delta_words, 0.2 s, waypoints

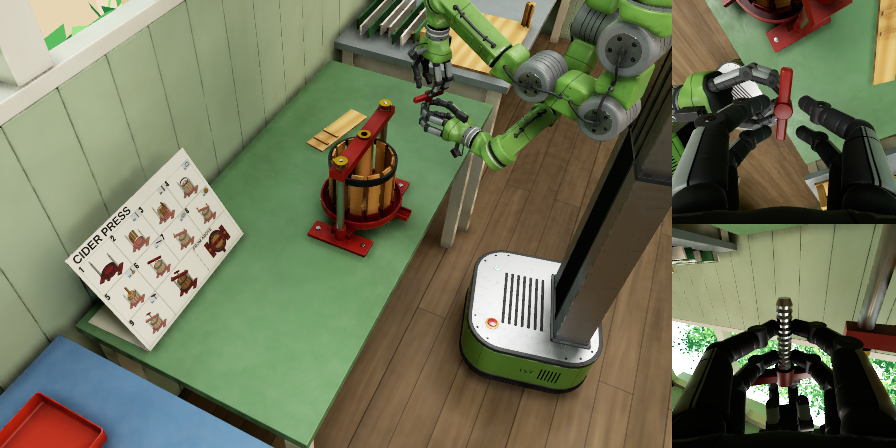R 263 984 1355, -65 1 76, -76 0 -65, 8, tips 18 -11 146, 18 13 146, -18 12 145, -18 -12 145. L 260 906 1359, 0 100 0, -57 0 82, 28, tips 19 22 146, 18 -22 147, -18 -21 146, -18 22 146. Base. Camera 1228, 0 73 68, 100 0 0

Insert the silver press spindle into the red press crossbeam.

R right 0 tipaway 0 close 8t500530481i500457470m500459471r500540471 L right 1 down 14 near 1 tipnear 1 cw 2 close 1t500500500i500500499m500499500r500500500 B500500500
